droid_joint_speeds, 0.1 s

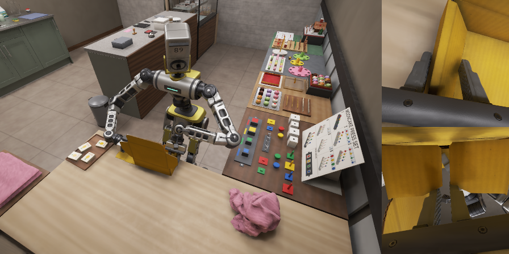R joints 42 41 -57 85 139 -61 78, 432 -48 915, -12 98 -15, -97 -14 -18, 14. L joints 48 47 -66 131 35 -93 81, 412 160 884, 51 1 -86, 14 -99 7, 41. Torso joints 401. Base. Camera 943 540 1780, -65 -32 -69, -45 89 0

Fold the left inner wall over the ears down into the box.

[0.07, 0.08, 0.03, 0.17, -0.01, 0.05, 0.16, 0.85, 0.01, -0.08, -0.07, -0.09, -0.04, -0.09, -0.05, 0.63, 0.001, 0.000, 0.000, 0.00]
